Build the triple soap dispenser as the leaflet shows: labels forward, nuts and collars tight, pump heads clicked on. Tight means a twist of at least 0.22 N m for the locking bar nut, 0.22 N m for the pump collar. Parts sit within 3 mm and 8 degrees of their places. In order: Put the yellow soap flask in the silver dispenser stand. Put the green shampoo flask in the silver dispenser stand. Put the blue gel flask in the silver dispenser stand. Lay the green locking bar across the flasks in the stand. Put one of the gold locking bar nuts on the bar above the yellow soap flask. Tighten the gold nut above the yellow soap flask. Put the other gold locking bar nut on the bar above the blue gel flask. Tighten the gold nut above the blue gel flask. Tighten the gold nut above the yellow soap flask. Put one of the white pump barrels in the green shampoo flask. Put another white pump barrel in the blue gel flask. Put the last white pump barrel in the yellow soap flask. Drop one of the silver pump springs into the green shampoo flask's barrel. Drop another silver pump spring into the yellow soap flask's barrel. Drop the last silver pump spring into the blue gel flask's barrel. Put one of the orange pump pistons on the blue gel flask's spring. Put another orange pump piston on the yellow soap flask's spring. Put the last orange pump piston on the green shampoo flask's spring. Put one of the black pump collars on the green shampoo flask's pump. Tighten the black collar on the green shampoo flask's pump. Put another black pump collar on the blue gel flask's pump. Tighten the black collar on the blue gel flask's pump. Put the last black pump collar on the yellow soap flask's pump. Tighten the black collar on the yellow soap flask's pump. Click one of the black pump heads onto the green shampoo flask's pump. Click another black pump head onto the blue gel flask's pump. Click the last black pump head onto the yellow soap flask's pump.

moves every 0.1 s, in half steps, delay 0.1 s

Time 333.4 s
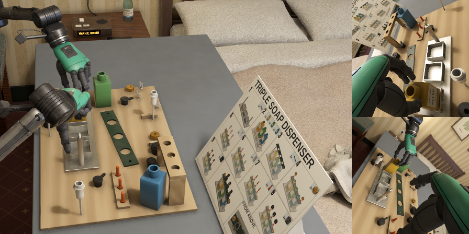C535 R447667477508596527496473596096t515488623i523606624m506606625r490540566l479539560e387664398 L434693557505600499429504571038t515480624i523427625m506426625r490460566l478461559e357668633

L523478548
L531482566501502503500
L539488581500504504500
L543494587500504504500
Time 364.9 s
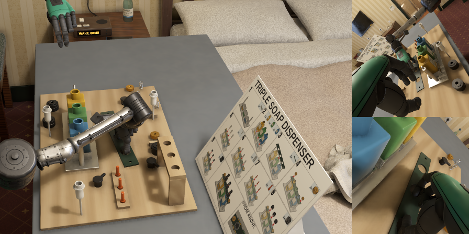C535 R470725536500600500466500594025t517519607i517574608m506544567r490540559l479540554e418683463 L420676601518596477465528589031t515477624i524430625m506430625r490460566l478461559e325658641

R509500491m500500497r500501498l500501498
R514500485
R515500483
R514500485m500501499r499501499l500501499
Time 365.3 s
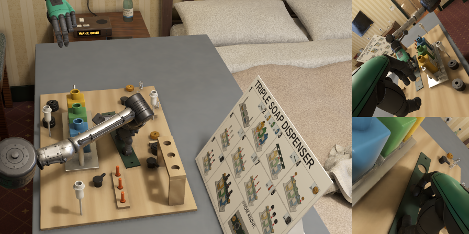C535 R472725534500600500466500594025t517519607i517574608m506544564r490541557l478541552e418682463 L419676601518596477465528589031t515477624i524430625m506430625r490460566l478461559e325658641

R511500488
hold
hold
hold
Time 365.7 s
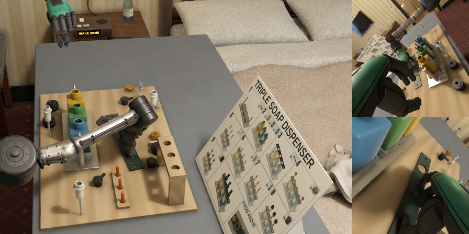C535 R474725532500600500466500594025t517519607i517574608m506545563r490542556l478542551e418681464 L419676601518596477465528589031t515477624i524430625m506430625r490460566l478461559e325658641

Rt500505499i500495499r500501500
Rt500501500i500499500r500501500
Rt500499500i500501500r500499500
Rt499498500i500502500r500499500
Rt500497500i500503500
R500500500t500497501i500503500
Rt500499500m500499504r500500503l500499503
Rm500498507r500499504
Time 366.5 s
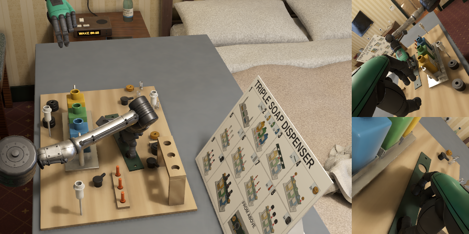C535 R474725532500600500466500594030t516516607i517577608m506545563r490542556l478542551e418681464 L420676601518596477465528589031t515477624i524430625m506430625r490460566l478461559e325658641

Ri499501500m500498507r500497504l501498506
Rm500500506r500499506l500499503
Rt500499500m500501504l500500503
Rm500501503l500500502
